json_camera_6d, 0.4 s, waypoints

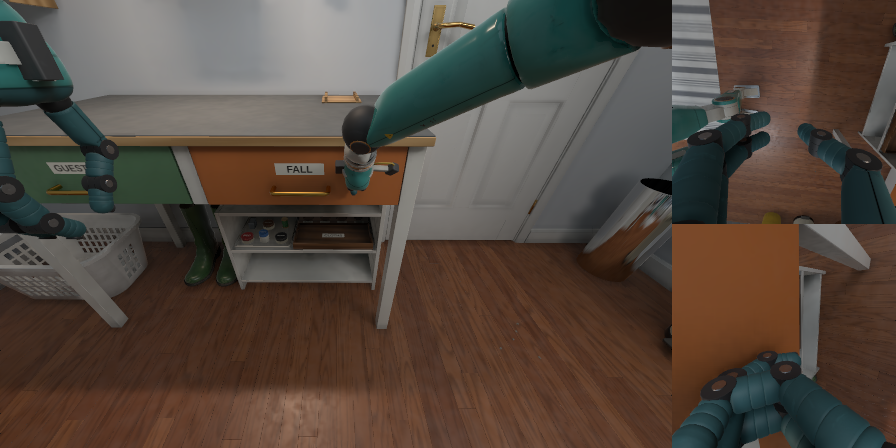R 44 -85 605, 0 27 96, 0 96 -27, 0, tips 0 7 132, 12 -32 61, -12 -32 61. L -236 -13 219, 0 85 52, 0 -52 85, 27, tips 0 23 146, 12 -22 147, -12 -22 147. Base. Head 0 36. Camera 330, 0 -81 -59
{"right": {"position": [0.044, -0.085, 0.605], "rotation": [1.000, 0.004, 0.003, -0.003, 0.963, -0.270], "gripper": 0.000, "thumb": [0.000, 0.007, 0.132], "index": [0.012, -0.032, 0.061], "middle": [-0.012, -0.032, 0.061]}, "left": {"position": [-0.236, -0.013, 0.219], "rotation": [-1.000, -0.001, -0.002, -0.001, -0.524, 0.852], "gripper": 0.027, "thumb": [0.000, 0.023, 0.146], "index": [0.012, -0.022, 0.147], "middle": [-0.012, -0.022, 0.147]}, "base": [0.000, 0.000, 0.000], "head": [0.000, 0.630]}

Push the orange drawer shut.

{"right": {"position": [0.047, -0.089, 0.615], "rotation": [1.000, 0.002, 0.000, -0.002, 0.960, -0.280], "gripper": 0.000, "thumb": [0.000, 0.009, 0.133], "index": [0.012, -0.002, 0.027], "middle": [-0.012, -0.001, 0.026]}, "left": {"position": [-0.236, -0.014, 0.220], "rotation": [-1.000, -0.001, -0.002, -0.001, -0.522, 0.853], "gripper": 0.028, "thumb": [0.000, 0.023, 0.146], "index": [0.012, -0.022, 0.147], "middle": [-0.012, -0.022, 0.147]}, "base": [0.000, 0.000, 0.000], "head": [0.001, 0.631]}
